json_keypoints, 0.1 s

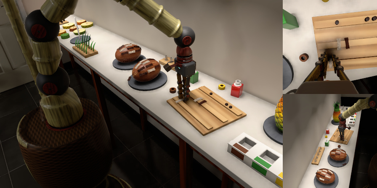R 549 -178 890, 0 0 -100, -4 -100 0, 19. Base. Camera 48 -921 1510, 30 77 -55, 90 -43 -11
{"arm": {"points": [548.7, -177.7, 1009.5, 550.1, -158.4, 889.5, 548.4, -197.0, 889.5]}, "base": [0.0, 0.0, 0.000]}

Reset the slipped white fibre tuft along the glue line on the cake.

{"arm": {"points": [549.0, -176.9, 1013.8, 550.4, -157.6, 893.8, 548.7, -196.2, 893.8]}}
